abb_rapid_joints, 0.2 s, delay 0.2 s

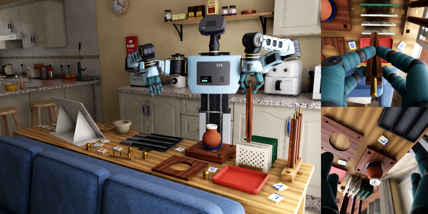R joints 106 73 -87 112 -68 98 34, 409 -274 340, -3 21 -98, -99 -16 0, 112, tips 19 -66 131, 19 66 131, -19 66 131, -19 -66 131. L joints 116 39 -100 85 109 -99 -66, 514 198 368, 0 1 -100, 35 94 1, 0, tips 18 9 128, 19 -6 127, -19 -18 131, -19 16 131. Torso joints 719. Base. Camera 1811 119 556, -95 -25 -20, -25 97 -2
T_ROB_R: MoveAbsJ [106.2,72.7,-87.3,112.1,-68.3,98.3,34.0], vmax, fine, tool0;
T_ROB_R: g_MoveTo 111.7;
T_ROB_R: Set_thumb [18.8,-65.9,131.2];
T_ROB_R: Set_index [18.6,66.0,131.3];
T_ROB_R: Set_middle [-18.6,66.4,131.3];
T_ROB_R: Set_ring [-18.6,-66.2,131.1];
T_ROB_L: MoveAbsJ [115.8,39.3,-100.2,84.6,108.6,-98.5,-65.7], vmax, fine, tool0;
T_ROB_L: g_MoveTo 0.0;
T_ROB_L: Set_thumb [18.5,8.7,127.8];
T_ROB_L: Set_index [18.6,-5.7,127.1];
T_ROB_L: Set_middle [-18.6,-17.5,130.8];
T_ROB_L: Set_ring [-18.6,16.1,130.7];
Set_torso [719.3];
Set_base [0.0,0.0,0.0];

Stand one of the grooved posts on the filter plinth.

T_ROB_R: MoveAbsJ [106.4,72.7,-87.3,112.0,-68.2,98.4,34.0], vmax, fine, tool0;
T_ROB_R: Set_thumb [18.8,-65.9,131.3];
T_ROB_R: Set_index [18.6,65.9,131.4];
T_ROB_R: Set_ring [-18.6,-66.2,131.2];
T_ROB_L: MoveAbsJ [116.4,29.1,-98.7,92.3,113.1,-93.8,-48.7], vmax, fine, tool0;
T_ROB_L: Set_thumb [18.4,8.6,128.3];
T_ROB_L: Set_index [18.6,-4.7,126.8];
T_ROB_L: Set_middle [-18.6,-4.7,125.6];
T_ROB_L: Set_ring [-18.6,3.3,125.5];
Set_torso [718.1];
